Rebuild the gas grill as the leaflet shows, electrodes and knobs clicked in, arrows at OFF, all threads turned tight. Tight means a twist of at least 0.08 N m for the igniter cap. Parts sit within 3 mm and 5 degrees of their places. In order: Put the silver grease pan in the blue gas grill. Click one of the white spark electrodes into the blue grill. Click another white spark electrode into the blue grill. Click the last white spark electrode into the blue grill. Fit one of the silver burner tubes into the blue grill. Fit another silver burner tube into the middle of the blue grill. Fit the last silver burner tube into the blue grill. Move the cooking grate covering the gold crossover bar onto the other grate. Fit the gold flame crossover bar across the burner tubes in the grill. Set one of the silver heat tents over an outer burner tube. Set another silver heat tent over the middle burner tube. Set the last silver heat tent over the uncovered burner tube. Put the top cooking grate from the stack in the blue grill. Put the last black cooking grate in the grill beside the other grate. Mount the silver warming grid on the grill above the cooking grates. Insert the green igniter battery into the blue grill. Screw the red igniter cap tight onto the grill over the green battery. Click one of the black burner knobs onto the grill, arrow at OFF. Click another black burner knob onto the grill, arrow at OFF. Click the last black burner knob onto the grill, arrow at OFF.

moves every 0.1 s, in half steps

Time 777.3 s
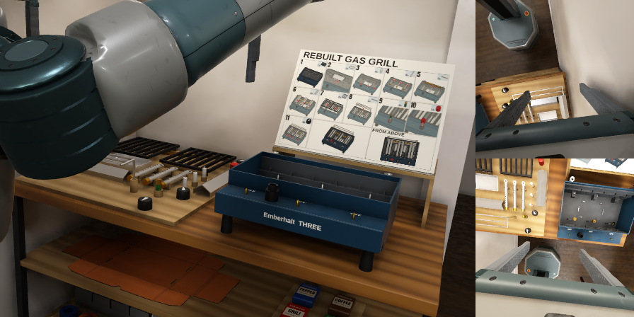C516 R491524509500600500589500455128e522471431 L362525548500600500411500545128e402446474

R500498497 L500498497
B500500498
B500502493
B500504485
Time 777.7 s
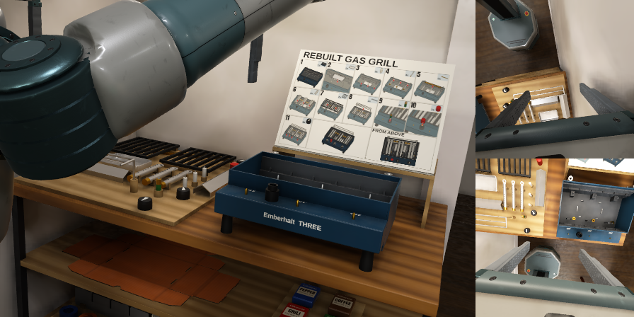C516 R493524508500600500589500454128e522471430 L364525549500600500411500546128e403446474

B500505478
B500506471
B501508464
B501510457
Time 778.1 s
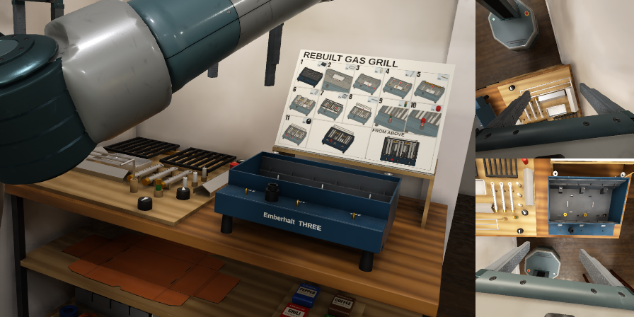C516 R503524499500600500584500445128e525471420 L379525552500600500416500555128e410446474

B501512451
B501513445
B501514440
R497498497 B501515435
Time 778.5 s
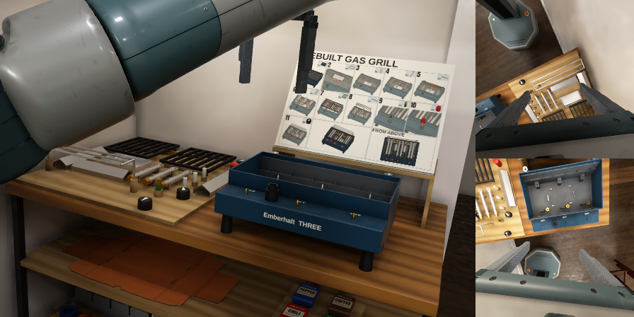C516 R519524482500600500573500432128e526471401 L406525556500600500427500569128e422446473

B501516430
B501516427
B502517424
B502518421
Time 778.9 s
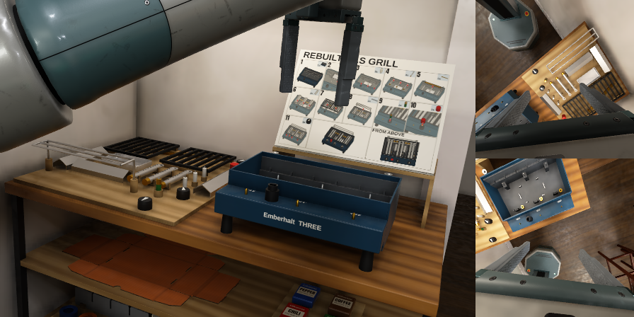C516 R535524455500600500555500417128e524471375 L442525552500600500445500583128e438446469

B502519419
B502519418
B502519418
B502518418
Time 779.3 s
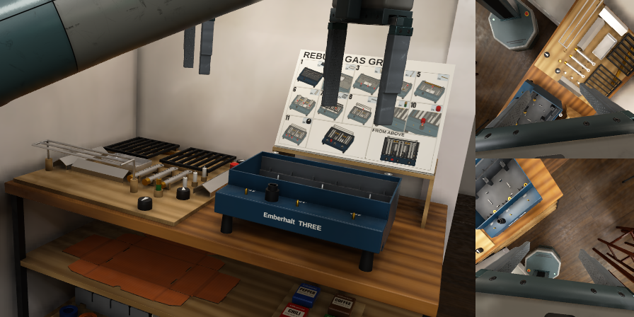C516 R544524422500600500533500406128e514471347 L479525540500600500467500595128e454446460

B502518419
B501518420
L497498500 B501518422
B502517425
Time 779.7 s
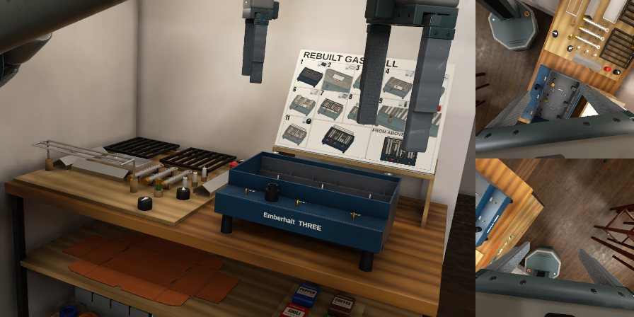C516 R546524388500600500509500400128e498471323 L511525518500600500491500600128e468446447

B502517429
B501516433
B501514437
B501513442
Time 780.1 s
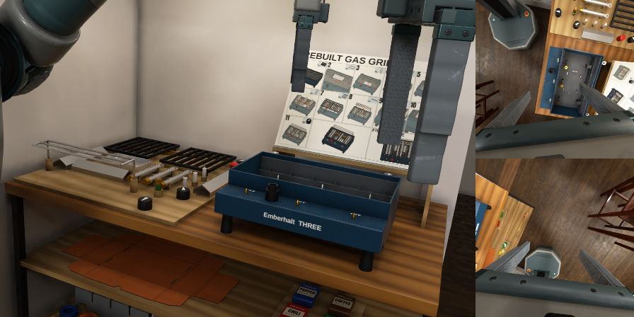C516 R541524361500600500489500401128e480471307 L533525496500600500512500599128e476446434

B501512448
B500510454
B500509461
B501508468
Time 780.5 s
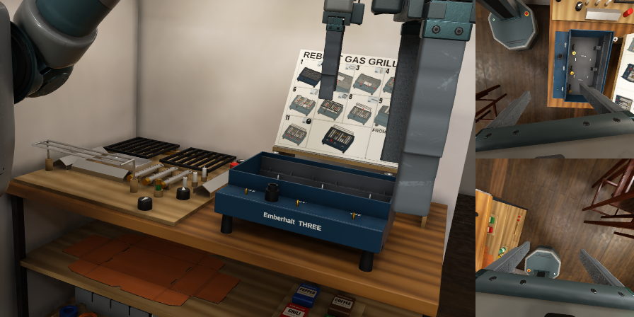C516 R534524344500600500475500403128e466471298 L544525478500600500525500597128e480446424

B501506474
B500504481
B500502489
hold
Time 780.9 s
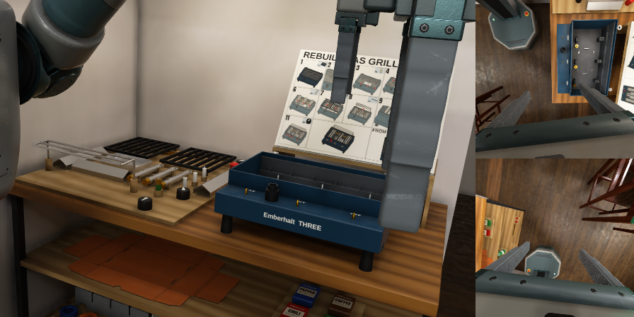C516 R532524338500600500471500404128e460471295 L548525472500600500530500596128e482446420

hold
hold
L496498504
L483496514
L465492530
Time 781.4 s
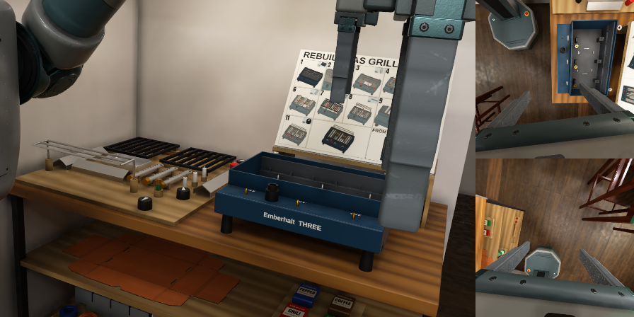C516 R532524338500600500471500404128e460471294 L548525472500600500529500596128e482446420

L439492553
L420494573500502500500e480468526
L404498585e478462534
L397498592e476460541
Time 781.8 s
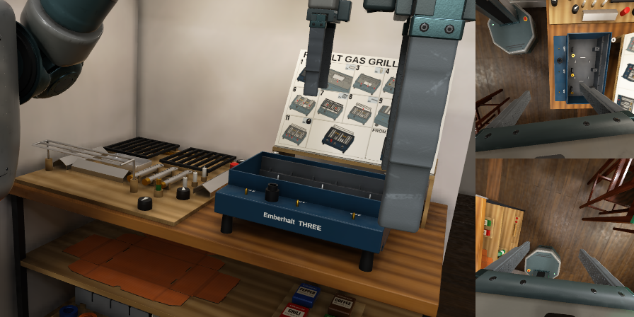C516 R532524338500600500471500404128e460471295 L536524483500600500530500595128e478440423

L396498594500502500500e478462545
L396498594501502501500e479464550
L396498594501502501500e478464554
L394498592501502501500e479466558
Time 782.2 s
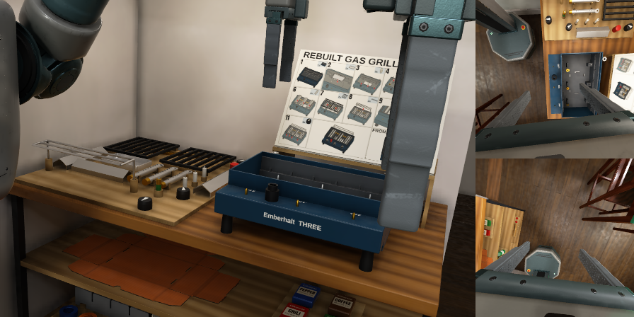C516 R532524338500600500471500404128e460471295 L518524500500600500531500595128e473433432

L393498594501502501500e478466562
L393498594501502501500e476468567
L396498594501502501500e475470574
L396498594501502501500e474472575
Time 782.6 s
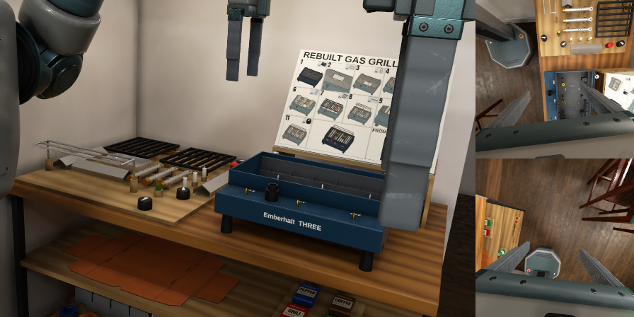C516 R532524338500600500471500404128e460471295 L501524516500600499533500595128e467426445

L396498594501502501500e471474578
L394498595501504501500e468476581
L393498594e482486575
L394498595501502501460e498496571
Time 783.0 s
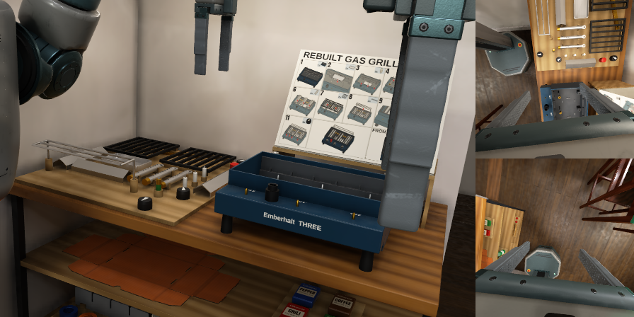C516 R532524338500600500471500404128e460471295 L483524533500600499535501594128e461421460

L396500594501502501460e514508568
L396502594501502501460e520514571
L396504594501502501460e520518576
L394506592501502501460e522522583
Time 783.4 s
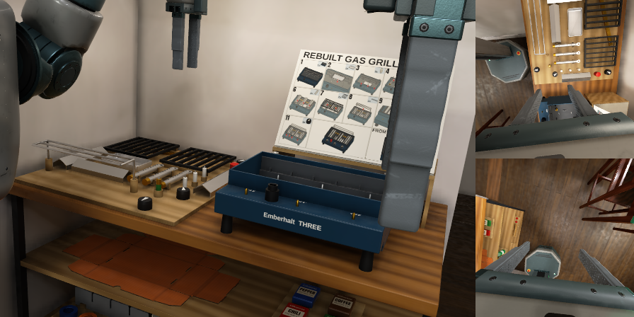C516 R532524338500600500471500404128e460471295 L465525549501600499536501593052e462422473

L394512592501502501464e520528590
L396518594e515530596
L397524592504504501500e515538602
L399530591e510544606
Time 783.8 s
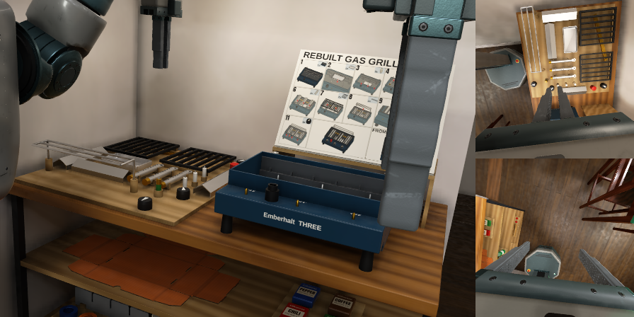C516 R532524338500600500471500404128e460471295 L448528566501600499537501593016e464427491

L400540587e508550609
L403548584501502501500e505558615
L406560581e503568616
L410570580501504501500e499574615
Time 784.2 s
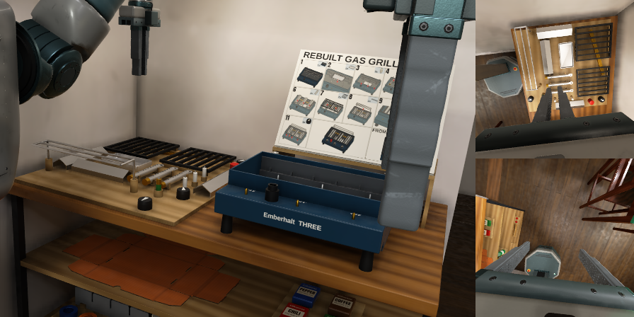C516 R532524338500600500471500404128e460471295 L431536581501600499538501592016e464436511

L416582574e499584612
L423590567e501592607
L431602558503502500500e498594599
L441612551e496598592
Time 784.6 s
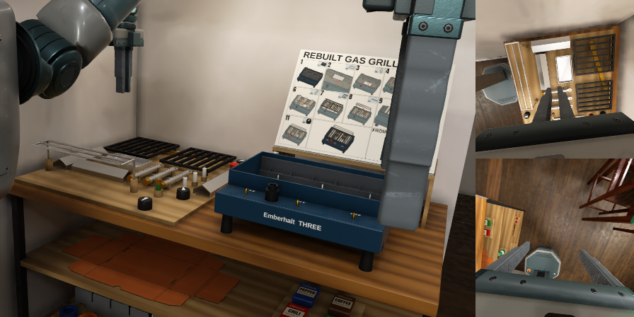C516 R532524338500600500471500404128e460471295 L418552593500600499540501592016e463451531

L451620541503502500500e495598582
L461624534501502501500
L472628523
L480624517e492582551
